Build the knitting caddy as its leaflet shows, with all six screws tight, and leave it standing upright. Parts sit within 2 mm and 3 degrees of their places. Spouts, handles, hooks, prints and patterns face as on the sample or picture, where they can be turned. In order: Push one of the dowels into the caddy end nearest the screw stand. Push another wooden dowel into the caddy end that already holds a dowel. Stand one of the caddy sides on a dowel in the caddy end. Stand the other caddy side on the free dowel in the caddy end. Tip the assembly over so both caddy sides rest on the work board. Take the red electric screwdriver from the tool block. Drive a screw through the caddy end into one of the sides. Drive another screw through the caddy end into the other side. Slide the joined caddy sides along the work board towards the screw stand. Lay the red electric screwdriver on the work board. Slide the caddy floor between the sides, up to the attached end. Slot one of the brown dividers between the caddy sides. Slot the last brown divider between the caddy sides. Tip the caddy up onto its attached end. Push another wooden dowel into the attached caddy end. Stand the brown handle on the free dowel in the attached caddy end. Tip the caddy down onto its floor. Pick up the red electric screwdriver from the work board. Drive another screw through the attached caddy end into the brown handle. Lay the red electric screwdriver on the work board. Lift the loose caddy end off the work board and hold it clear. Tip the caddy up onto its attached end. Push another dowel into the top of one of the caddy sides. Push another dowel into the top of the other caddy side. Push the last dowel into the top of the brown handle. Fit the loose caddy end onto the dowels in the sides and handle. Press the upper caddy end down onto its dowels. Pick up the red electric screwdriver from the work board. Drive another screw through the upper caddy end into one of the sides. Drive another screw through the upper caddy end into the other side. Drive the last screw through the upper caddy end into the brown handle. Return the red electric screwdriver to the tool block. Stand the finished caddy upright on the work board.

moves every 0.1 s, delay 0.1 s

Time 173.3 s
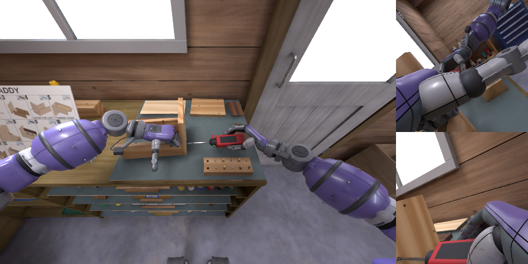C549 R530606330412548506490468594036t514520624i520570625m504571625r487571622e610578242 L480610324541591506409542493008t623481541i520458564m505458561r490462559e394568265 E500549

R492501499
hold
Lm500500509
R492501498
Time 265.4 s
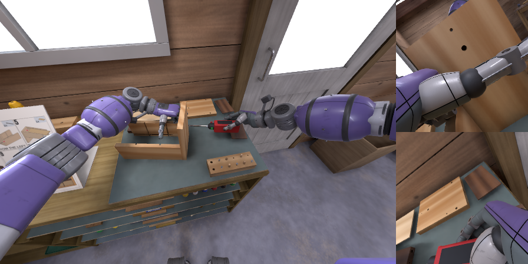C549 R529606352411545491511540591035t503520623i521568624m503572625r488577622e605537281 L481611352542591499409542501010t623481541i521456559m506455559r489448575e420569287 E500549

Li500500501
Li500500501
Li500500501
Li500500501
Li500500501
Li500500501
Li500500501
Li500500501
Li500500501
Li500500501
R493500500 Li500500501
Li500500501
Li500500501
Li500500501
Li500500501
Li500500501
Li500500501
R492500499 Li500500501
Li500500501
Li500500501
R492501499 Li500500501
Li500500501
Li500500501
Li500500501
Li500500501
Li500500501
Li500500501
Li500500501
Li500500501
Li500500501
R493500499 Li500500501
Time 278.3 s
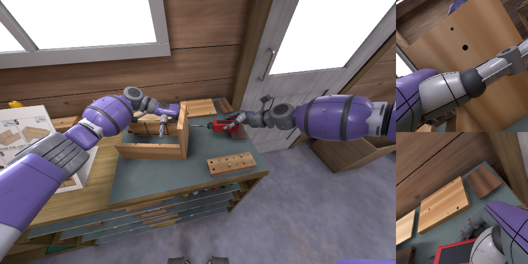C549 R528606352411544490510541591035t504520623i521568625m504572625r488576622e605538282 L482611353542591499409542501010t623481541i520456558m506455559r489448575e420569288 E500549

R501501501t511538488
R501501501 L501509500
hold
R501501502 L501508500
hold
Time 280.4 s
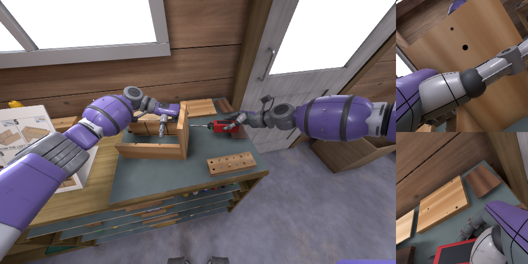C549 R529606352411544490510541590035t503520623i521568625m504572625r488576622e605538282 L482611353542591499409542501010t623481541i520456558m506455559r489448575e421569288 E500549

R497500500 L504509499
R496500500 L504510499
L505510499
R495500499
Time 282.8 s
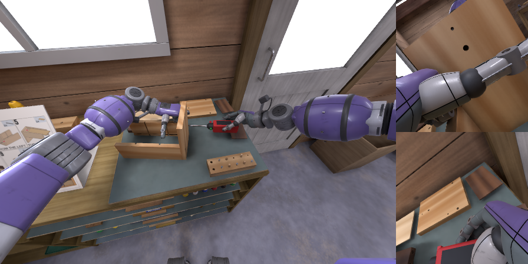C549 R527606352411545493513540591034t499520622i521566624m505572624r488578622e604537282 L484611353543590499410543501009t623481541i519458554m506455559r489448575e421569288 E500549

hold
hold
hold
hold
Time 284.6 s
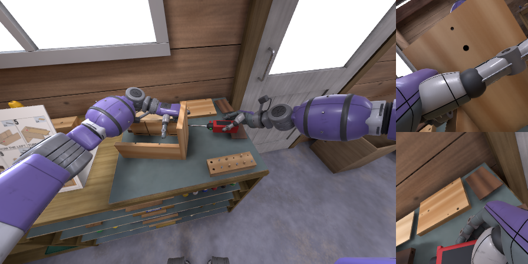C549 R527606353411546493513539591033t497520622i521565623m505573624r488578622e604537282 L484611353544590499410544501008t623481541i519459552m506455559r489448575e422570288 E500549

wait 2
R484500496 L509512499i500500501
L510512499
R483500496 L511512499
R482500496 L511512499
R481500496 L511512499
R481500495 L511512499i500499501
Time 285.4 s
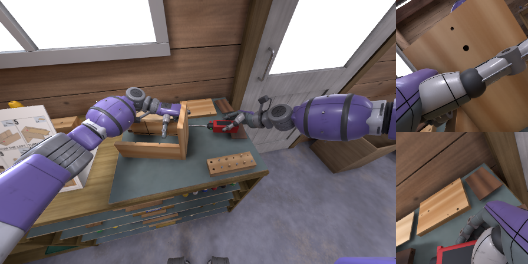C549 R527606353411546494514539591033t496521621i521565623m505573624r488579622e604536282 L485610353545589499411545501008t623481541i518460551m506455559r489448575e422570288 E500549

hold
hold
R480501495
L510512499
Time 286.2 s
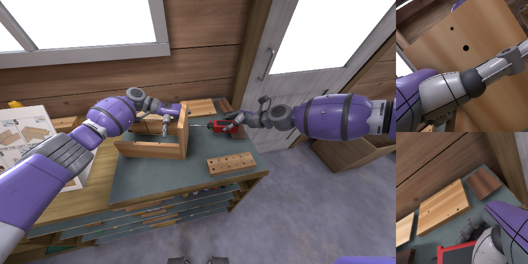C549 R527606353411546494514538591033t495521621i521565623m505573624r488579622e604536282 L485610353545589499411545501008t623481541i518460551m506456559r489448575e422570288 E500549

R483501496 L508512499
R485501496 L507512499i500500501
R488501497 L506512499
R491501498 L504512499
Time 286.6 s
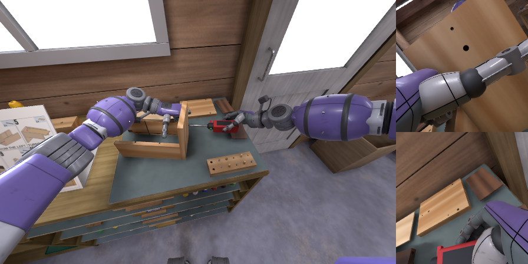C549 R527606353411546494513539591033t495521621i521565623m505573624r488579622e604537282 L485610353545589499411545501008t623481541i518460551m506455559r489448575e422570288 E500549

R494501498 L503512499
R497501499 L502512499
R500501500 L501511500
R503501501e499499501 L500508500
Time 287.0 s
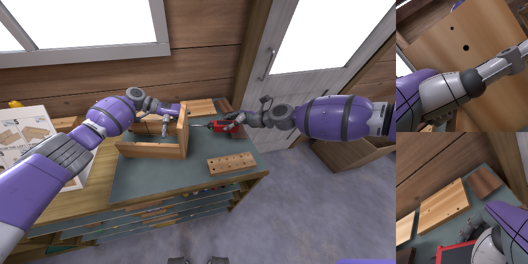C549 R528606353411545492512540591034t501520623i522567624m505572624r488577622e605538281 L485611353544590500410544501008t623481541i518460552m506455560r489448575e422570288 E500549

R506501501t513538488i499483495 L500505500i500500499
R511500502t509537488i499481494 L499498500
R517501501 L498491500
R519500500t506537487e506498493 L498484500
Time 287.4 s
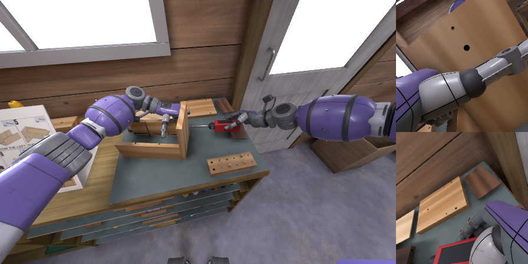C549 R532606352411544490510541590035t505520623i522569625m504573625r487576622e606538279 L484610353542591499409542501008t623481541i518460551m506455560r489448575e421569288 E500549

R520499499e505497495 L497482499
R515499499t505536488 L498487499
R509501500 L499492500
R505500500
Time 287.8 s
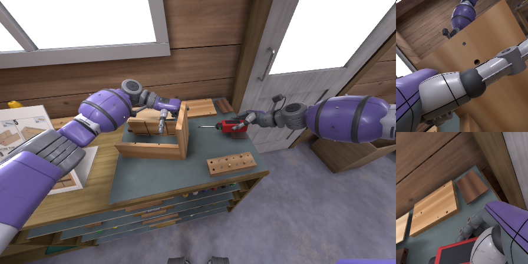C549 R539606352411544490510541590034t501521622i522568625m504573625r487577622e608538277 L483604353541591499409541501008t623481541i518460551m506455560r489448575e419566288 E500549

L499499500
Rt508535489r501494499
hold
hold
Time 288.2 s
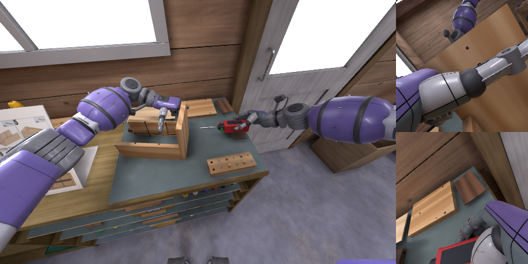C549 R539606352411544490510541590034t500521622i522567625m504573625r488578622e608538277 L483603353541591499409541501008t623481541i518460551m506455560r489448575e419566288 E500549

hold
R499500499t508535490m500486496r501494499
hold
hold
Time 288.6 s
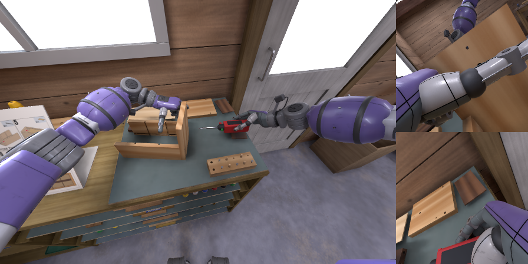C549 R539606352411544490510541590033t498521622i522566625m505573625r488579622e608538277 L483603353541591499409541501008t623481541i518460551m506455560r489448575e419566288 E500549

hold
Li502501506m500502504r500506498
Lm500503503r500505497
Li502501506m500503503r500504496
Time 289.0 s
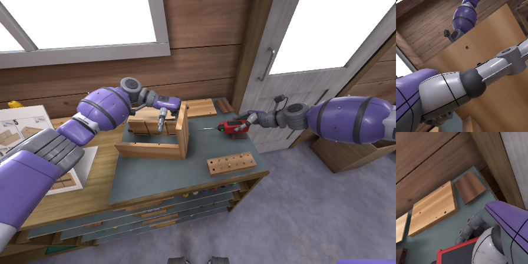C549 R539606352411544490510541590033t496521622i522565624m505573625r489579622e608538277 L483603353541591499409541501007t623481541i519461554m506456562r489451574e419566288 E500549

Li501499505m500503501r500504495
Li500498505r500504496
Li500497505r500504496
Li500497504r500503495
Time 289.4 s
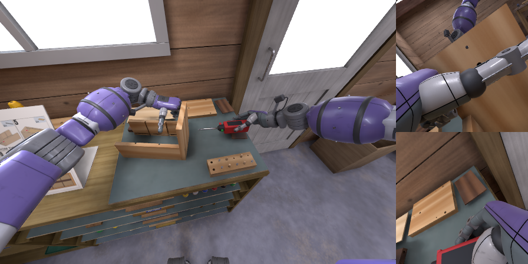C549 R539606352411544490510541590033t496521622i522565624m505573625r489579622e609538277 L483603353541591499409541501006t623481541i520460560m506460564r489456568e419566288 E500549

Li500497504r501503495
Li500497504r501503495
Rt512535490r500494499 Li500497505r501503495
Li501499503r500503495
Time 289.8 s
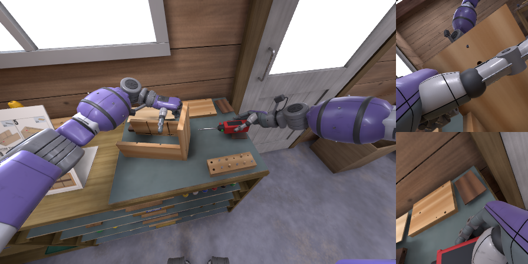C549 R539606352411544490510541590033t496521621i522565624m505573625r489579622e609538277 L483603353541591499409541501008t623481541i520457565m506460564r490460562e419566288 E500549

Li501501501r500502497
Li501503497
R500499499t511532492i498486495m500487496 Li501503496
R500499498t510526494i499489496m500489496r500495499 Li500502496
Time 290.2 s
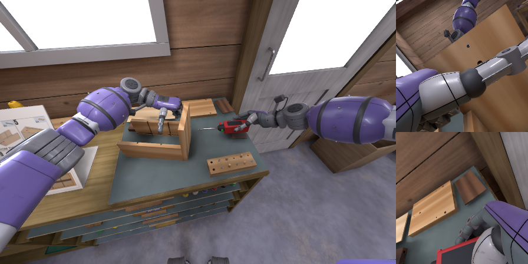C549 R539606352411544490510541590033t496521622i522565624m505573625r488579622e609538277 L483603353541591499409541501007t623481541i521458565m506460564r490462559e419566288 E500549

R500498496t510522496i499491497m500490497r500496499 Li499500499
R500497493t509519497i500492497m500492497
R499495490t509518498i499493498m500492498r500498500
R499495488t508517498i499493498m500493498
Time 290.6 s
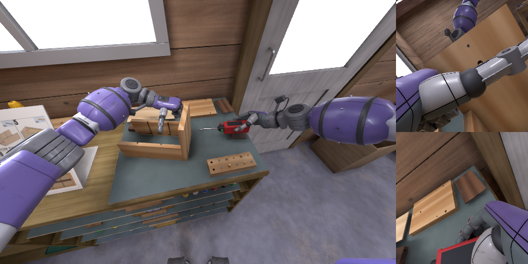C549 R539605350411544490510541590035t499520622i522567624m505573625r488578622e610536275 L483603353541591499409541501007t623481541i521459563m506460564r490462559e419566288 E500549

R500495487t508516498i499493498
R500495486t507516498i500493498e507497491
R499494487t507515498i500493498e507498490
R499494487m500494499
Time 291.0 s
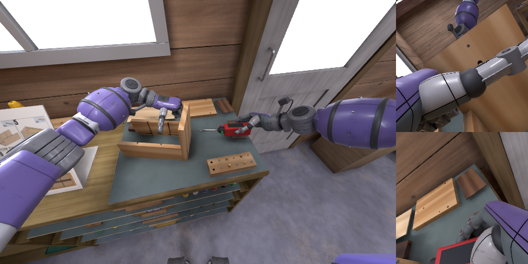C549 R539603344411544490510541590036t502519623i521568625m505573625r488578622e613534271 L483603353541591499409541501007t623481541i521458563m506460564r490462559e419566288 E500549

R499494487
R500496488
R500496489t505514498
R500496492
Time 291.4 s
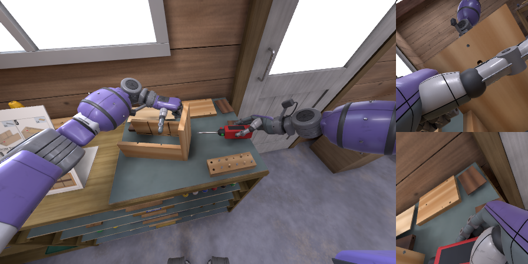C549 R539601339411544490510541590036t503519623i522568625m505573625r488578622e615532268 L483603353541591499409541501007t623481541i521458563m506460564r490462559e419566288 E500549

R500498494
R500499498
hold
R500499500
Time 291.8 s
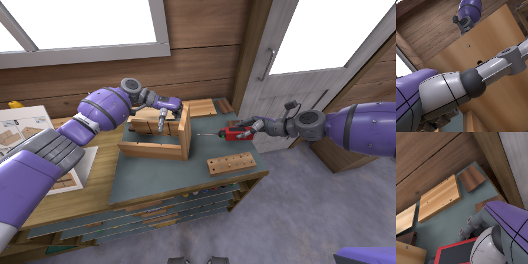C549 R538601337411544490510541590036t504519623i522568625m505573625r488578622e616532268 L483603353541591499409541501007t623481541i521458563m506460564r490462559e419566288 E500549

hold
hold
hold
R500500498t502523495i499488497m500492498r501498500
R500500495t504536489i499481493m500488496r501496500
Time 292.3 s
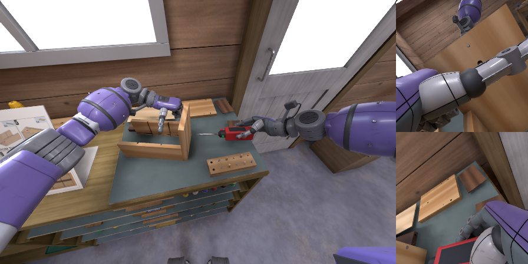C549 R538601337411544490510542590036t503519623i522568625m505573625r488578622e616532267 L483603353541591499409541501007t623481541i521458563m506460564r490462559e419566288 E500549

R500499491t504537488i499480493m500487496
R499499488i499480493m499486496r500495499
R499499486i499482494r500494499
R499499485t512535490
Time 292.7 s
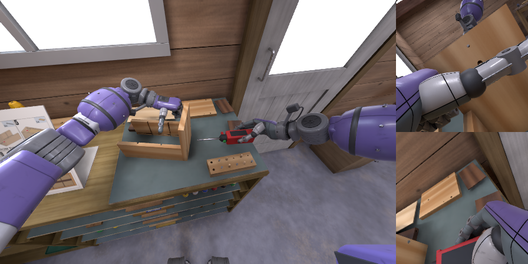C549 R538601332411544490510541590032t495521621i522565624m505573625r489579622e617530265 L483603353541591499409541501007t623481541i521458563m506460564r490462559e419566288 E500549

R500499486t514535490
R499500487
R499500490
R500500494
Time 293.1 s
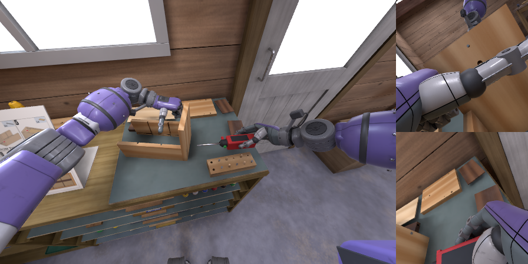C549 R538601327411544490510541590032t496521621i522565624m505573625r489579622e619529262 L483603353541591499409541501007t623481541i521458563m506460564r490462559e419566288 E500549

R500499497
hold
hold
Rt514536490m500485495
R499500499 L500499500
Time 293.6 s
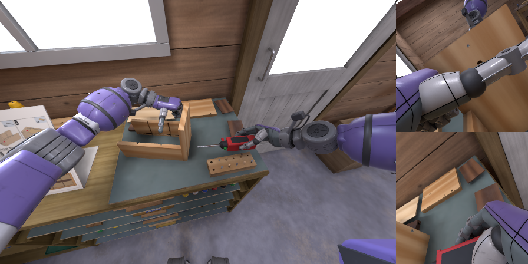C549 R538601326411544490510541590032t496521621i522565624m505573625r489579622e619529261 L483603353541591499409541501007t623481541i521458563m506460564r490462559e419566288 E500549

R494502493498504498500t514535490 L497495498
R489503487495508496500e485466521 L494490495e495499498
R487502485495510496500t514534491i498484494m499486496e476457529 L491488485e478497489
R489502486495509496500e472462528 L490489473e466498481
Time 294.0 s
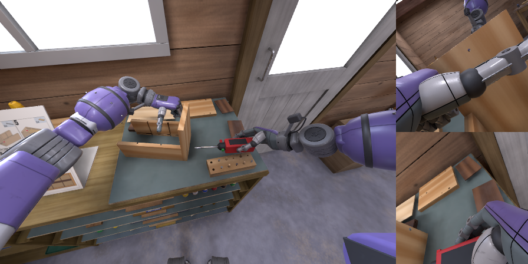C549 R535602323412547495519545587033t497521622i522565624m506572625r489579622e613518269 L481601352541591499409541501007t623481541i521458563m506460564r490462559e414566286 E500549

R495502490497506497500 L490496460500499500500e461503470
R498499497499502498500 L492499451e462504463
R500500499 L494505447500499500500e465503461
L495508448e468500462
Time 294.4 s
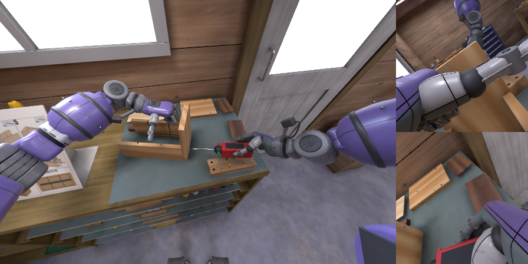C549 R533602319413550500527547584033t498521622i521566624m506572625r489578622e608511273 L477599333540592501408540500007t623481541i521458563m506460564r490462559e398566271 E500549

L499512457499499499500e478500470
L502516466
L505516480
L505514491
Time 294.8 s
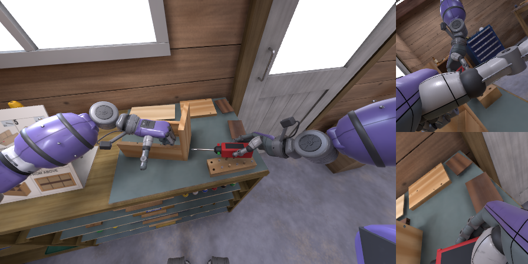C549 R533602319413550499526547584033t498521622i521566624m506572625r489578622e608511273 L477604317541591501409541499007t623481541i521458563m506460564r490462559e391567261 E500549

L504509497
hold
Rt511534491
hold
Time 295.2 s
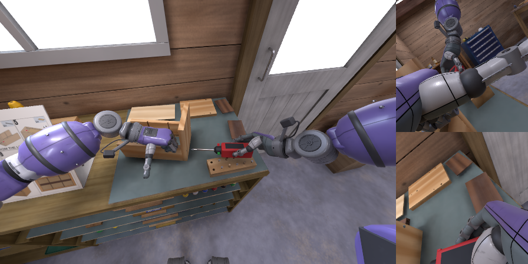C549 R533602319413550499526547584033t498521622i521566624m506572625r489578622e608511273 L479607315541591500409541499007t623481541i521458563m506460564r490462559e392568260 E500549

hold
R497500500502499501500 L501501500
R494500500505498501500 L502503500
R493500501507497501500 L503505500
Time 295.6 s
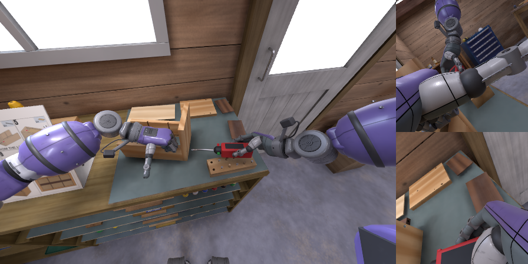C549 R532602319413549500525545586033t497521622i521566624m506572625r489578622e609513273 L479608315541591500409541499007t623481541i521458563m506460564r490462559e392568261 E500549

R493501500506497501500 L504506500
R496500500 L504508499
L503508499
L501508500m499500500
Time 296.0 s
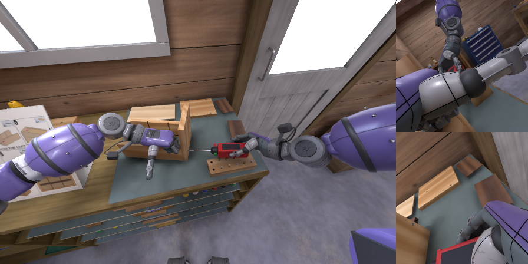C549 R530603319413548500522540589033t497521622i521566624m506572625r489578622e609516274 L480610315541591500409541499007t623481541i521458563m506460563r490462559e393570261 E500549

R500500500 L500509500m499500502
L500510500m498500503
L500511500m499501505
Lm500501506
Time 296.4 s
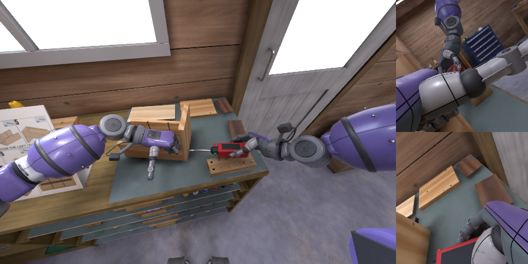C549 R530603320412548500522540589033t497521622i521566624m506572625r489578622e609516274 L481611316541591502409541499007t623481541i521458563m505459562r490462559e393570261 E500549

Lm501501507
Lm502500507
Lm501500508
hold
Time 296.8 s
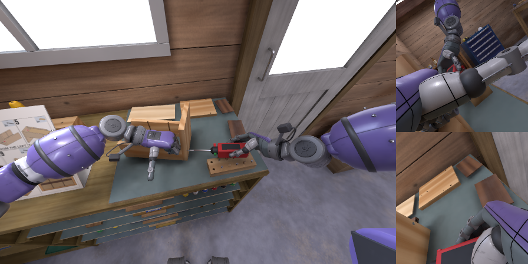C549 R530603320412548500522540589033t497521622i521566624m506572625r489578622e609516274 L481611315541591502409541499007t623481541i521458563m506460565r490462558e393570261 E500549

Lm500500503
R500500502
R500500503 Lr501502502
Lr501502503
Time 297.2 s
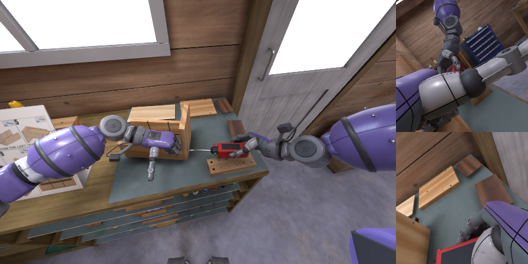C549 R530603320412548500522540589033t497521622i521566624m506572625r489578622e609516274 L481611315541591502409541500007t623481541i521458563m506460566r490462557e393570261 E500549

Lr501502504
Lr501502505
Lr500501505
R500500502 Lm500500501r500501506
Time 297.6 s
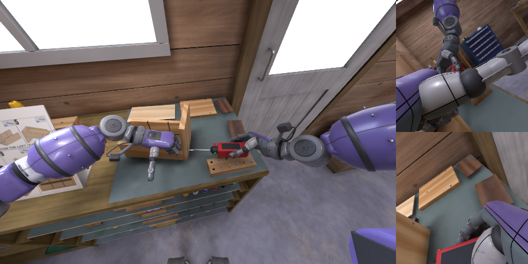C549 R530603320412548500522540589033t497521622i521566624m506572625r489578622e609516274 L481611315541591502409541500007t623481541i521458563m506460566r491463558e393570261 E500549

R501501503 Lr499500506
R501501504
hold
Lm500500501r500500504
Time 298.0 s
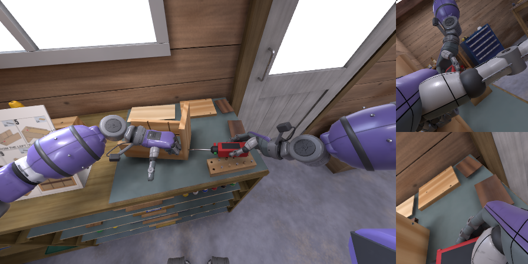C549 R530603321412548500522540589033t497521622i521566624m506572625r489578622e609516275 L481611315541591503409541500007t623481541i521458563m506460567r490463558e393570261 E500549

hold
Lr500500504
hold
R499500502
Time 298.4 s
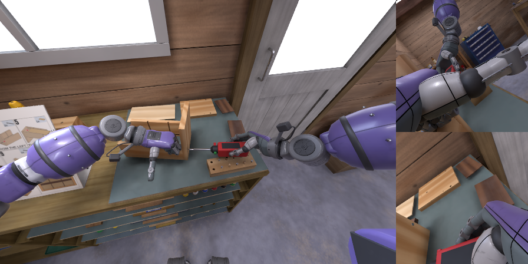C549 R530603321412548500522540589033t497521622i521566624m506572625r489578622e609516275 L481611315541591503409541500007t623481541i521458563m506460567r490462558e393570261 E500549

R497500502t511533491i500483494m499486495r499495499
R497500502
R497500501
Ri498485494 L500509501
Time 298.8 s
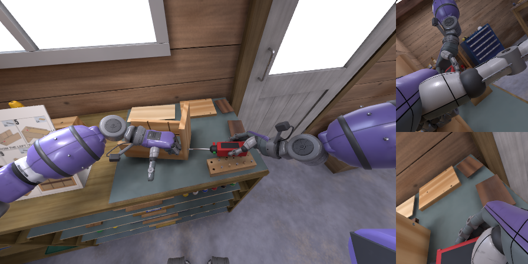C549 R529603321413548500522540589033t497520622i523565624m505572625r488578622e608516276 L481611315541591503409541500007t623481541i521458563m506460567r490462558e393570261 E500549

hold
hold
hold
hold
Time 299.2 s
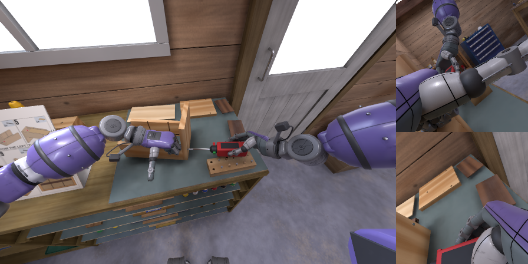C549 R529603321413548500522540589033t497520622i522565624m505572625r488578622e608516276 L481611315541591503409541499007t623481541i521458563m506460567r490462558e393570261 E500549

R497500501
R496500501 L501510501
R495500500500499500500
R494500500 L502510500
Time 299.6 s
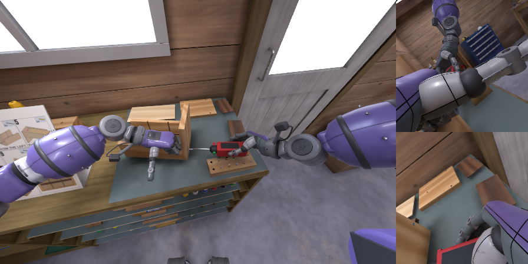C549 R529603321413549500522539589033t496521621i522565624m505572625r488578622e607516276 L481611316541591503409541499007t623481541i521458563m506460566r490462558e393570261 E500549

R493500500
R494500500 L503510500
R493499499 L503511500
R492499499 L503511500
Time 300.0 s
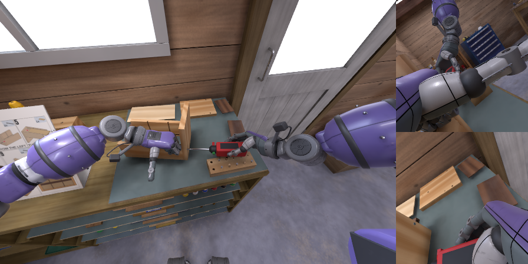C549 R528603321413549501522539589032t494521621i522564623m505572624r488579622e606515277 L481611315541591503409541499007t623481541i521458563m506460566r490462557e393571261 E500549

R491500499t516533492i499485495 L503511500r500500504
R490500499 L504511500
R490500498
Rt524535492i499488497m499488498
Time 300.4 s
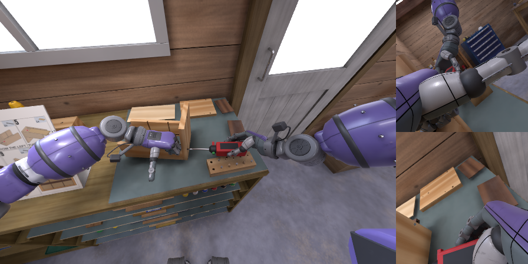C549 R527602321413549502523538590031t492521620i521563623m505572624r488579622e606514278 L481611315541591503409541499006t623481541i521458563m506461565r489462557e393571261 E500549

hold
Lm500499501
hold
R490501499 Lm500499502
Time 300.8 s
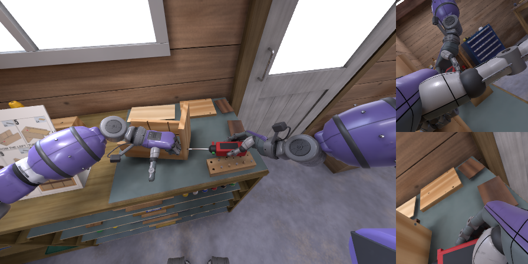C549 R527602321413549502523537590032t494521621i521564624m505573624r488579622e606514278 L481611316542591503409542499006t623481541i521458563m506461565r489462557e393571261 E500549

hold
hold
L503511499m500499501r500500503
hold
